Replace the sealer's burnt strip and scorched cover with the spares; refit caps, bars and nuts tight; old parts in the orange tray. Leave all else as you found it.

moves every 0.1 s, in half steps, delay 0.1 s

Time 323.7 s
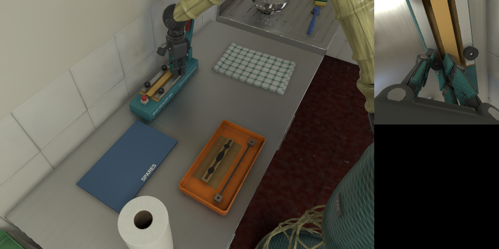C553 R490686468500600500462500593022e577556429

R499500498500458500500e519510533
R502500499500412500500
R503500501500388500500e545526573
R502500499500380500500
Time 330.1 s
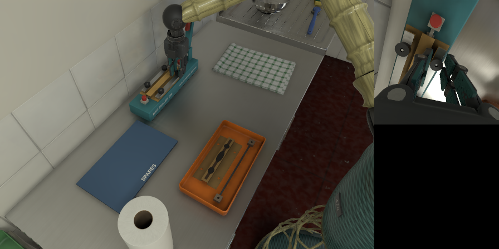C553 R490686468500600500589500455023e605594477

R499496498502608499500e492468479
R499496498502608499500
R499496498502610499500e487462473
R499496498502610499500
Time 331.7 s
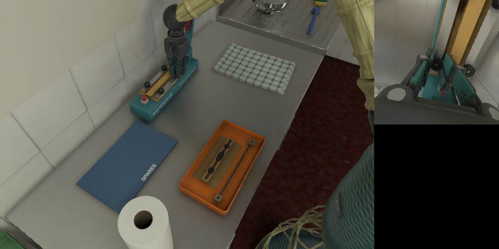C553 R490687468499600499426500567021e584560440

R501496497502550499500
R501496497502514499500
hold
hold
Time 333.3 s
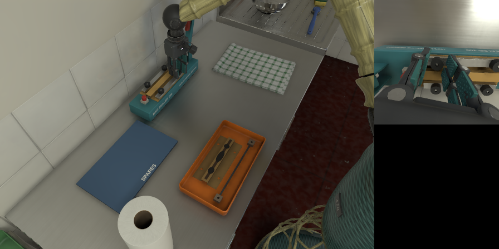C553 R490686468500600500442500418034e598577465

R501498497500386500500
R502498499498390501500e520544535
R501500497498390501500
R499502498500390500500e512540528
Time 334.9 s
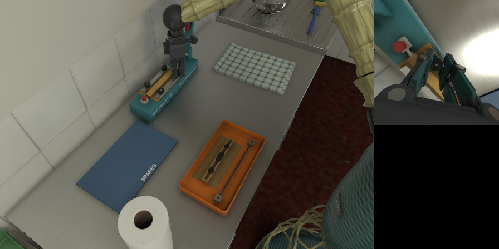C553 R491687468500600499500499400022e602585472

R499496498502610499500
R500496500502612499500e479454459
R500496500502614499500
R500496500502616499500e471452450
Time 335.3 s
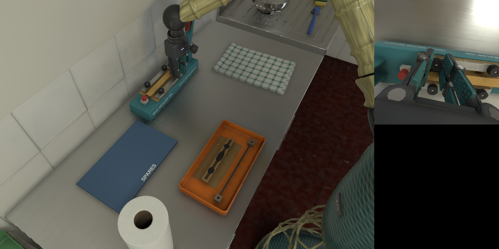C553 R491687468500600499426499432022e598577464

R500498500503618498500e468454445
R500498500503618498500
R500498500503620498500e460454431
R500498500502620496500
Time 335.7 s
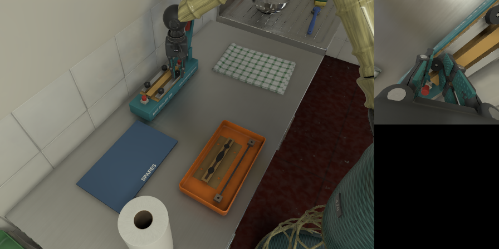C553 R490687468499600499403499526022e590565449

R500498500501618497500e455462427
R500496500502618499500
R502496499502600499500e459474434
R502496499502556496500
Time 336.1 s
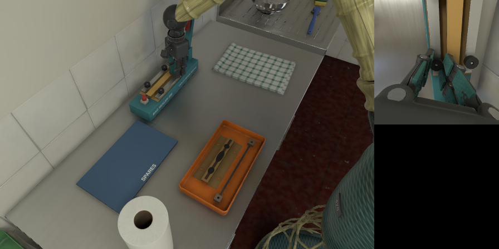C553 R490687468499600499448500586022e583559438

hold
R502496499502502499500
hold
hold
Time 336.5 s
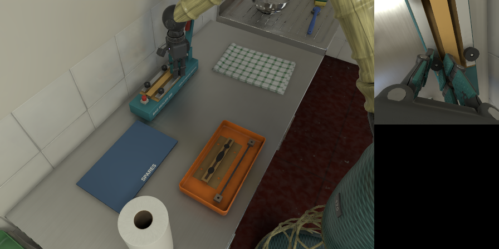C553 R490687468500600500462500593022e579557433

R502496499500450500511e523510535
R502496499500402500500
R502496499498384501500e545530573
R499500498498384501500e545538573
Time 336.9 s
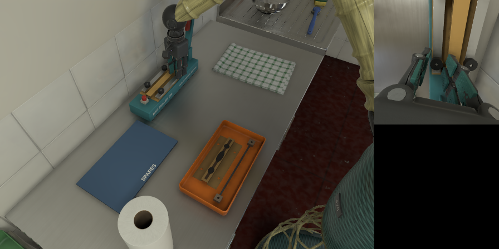C553 R490686468500600500425500566033e583559439

R499502498500384500500e541542571
R500500500500384500500
R502498499498384501500e535544560
R501500497498384501500e533548557
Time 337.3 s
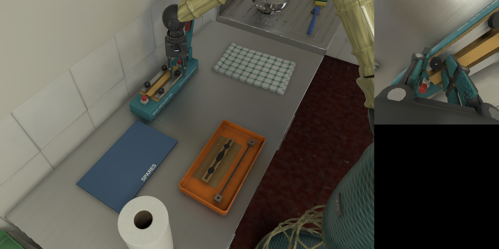C553 R490686468500600500401500485033e592567454

R499500498500384500500e529548553
R499500498500384500500
R499500498500386500500e522546542
R502500499500388500500
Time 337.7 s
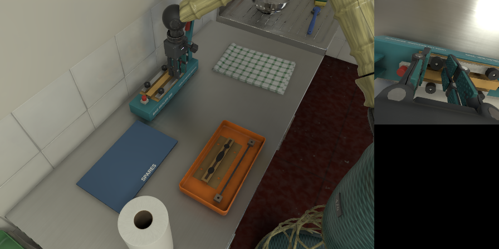C553 R490686468500600500448500414033e598577465

R502498499500390500500e519542533
R501498497500390500500
R499500498498392501500
R499500498498392501500e511538526
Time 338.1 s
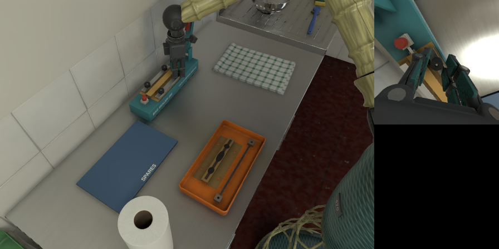C553 R490686468500600500538500407033e603588473

R502500499500394500500
R500500500500394500500e509532520
R501500497500396500500
R501500497500394500500e507530517
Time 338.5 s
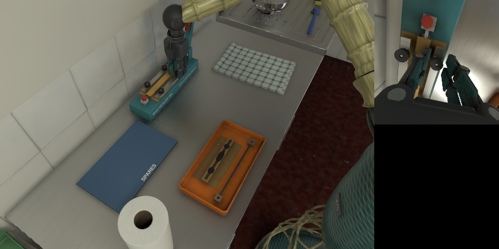C553 R490687468500600500588500453033e605594477

R501498497500420500481
R500500500500500500500
R499498498500570500500e497482490
R499496498500602500500
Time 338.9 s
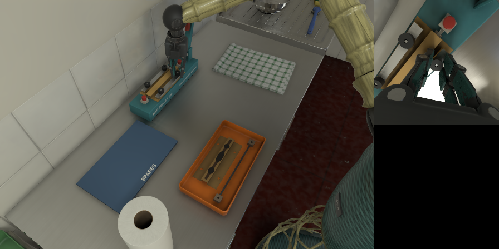C553 R490687468500600500596500470022e605596478

R499496498500608500500e493472483
R499496498502610499500
R499496498502610499500e490466478
R499496498502610499504
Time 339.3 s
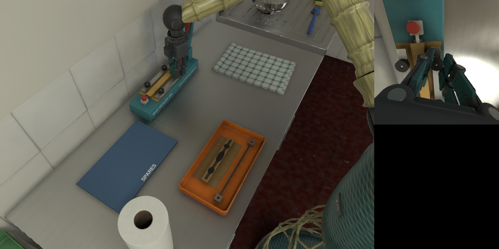C553 R490687468500600500553500415021e604591475

R500496500502608499500e488464475
R499496498502608499500
R499496498502612499500e483458466
R499496498502614499500
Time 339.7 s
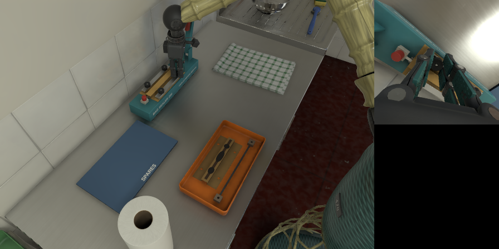C553 R490687468499600499474499404021e601584470

R499496498502612499500e476454459
R499496498502608499500
R499496498501596497500e476462459
R499496498501582497500
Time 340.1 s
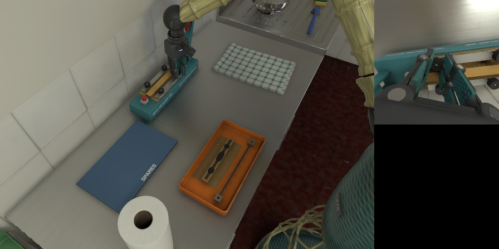C553 R490687468499600500412499453021e597574462

R499496498502576499500e478470462
R499496498502574499500
R499496498502574499500
R499496498502574499500e474472460
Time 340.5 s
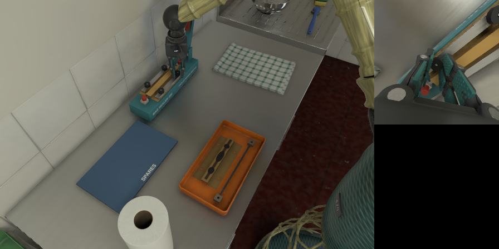C553 R490687468499600499400499509021e592568454

R499496498502574499500
R499496498501574497500
R499496498501574497500e471478454
R499496498502574499500
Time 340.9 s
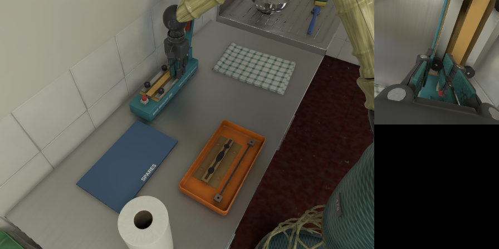C553 R490687468500600499420500560021e587562445

R499496498502574499500
R499498498500490500500e504504507
R499498498500460500500
hold
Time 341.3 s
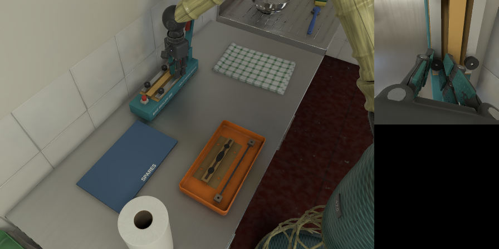C553 R490687468500600500433500574022e583560439

hold
hold
R499500498500508500500
R499500498500518500500
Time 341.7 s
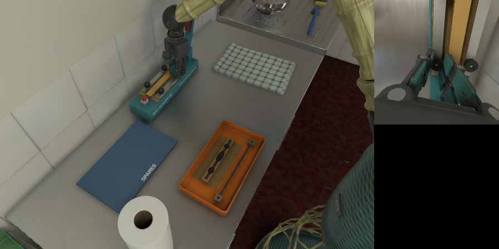C553 R490687468500600500433500574022e584560440

R499500498500522500500
R499500498500496500500
hold
hold
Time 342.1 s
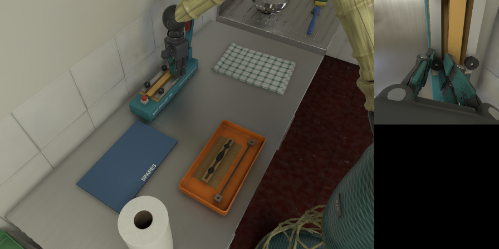C553 R490687468500600500436500577022e583560439

hold
hold
R499498498500498500512
R499496498
R499476498
